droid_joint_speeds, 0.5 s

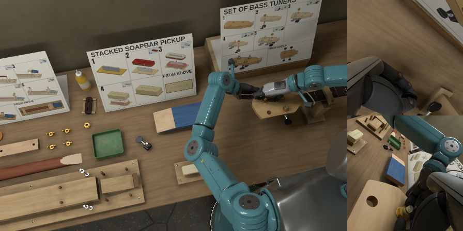R joints 104 31 -116 103 96 -24 -4, 462 -13 154, 4 11 -99, 31 94 12, 16, tips 17 25 107, 17 68 107, 7 44 74. L joints 55 15 -44 68 85 -84 112, 507 -15 132, -23 -97 -11, 0 -11 99, 0, tips 16 -39 124, 24 -54 125, 7 -54 125. Torso joints 358. Base. Camera 51 449 1273, 35 -8 -93, -22 -98 0

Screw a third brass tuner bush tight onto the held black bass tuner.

[-0.61, -0.23, 0.87, -0.79, 0.75, -1.26, -1.93, 0.87, 0.000, 0.008, -0.002, 0.000, -0.007, 0.000, -0.002, 0.000, 0.000, 0.00, 0.00, 0.00, 0.00, 0.00, 0.00, 0.00, 1.00, 0.000, 0.000, 0.000, 0.000, 0.000, 0.000, 0.000, 0.000, 0.000, 0.001, 0.000, 0.000, 0.000]
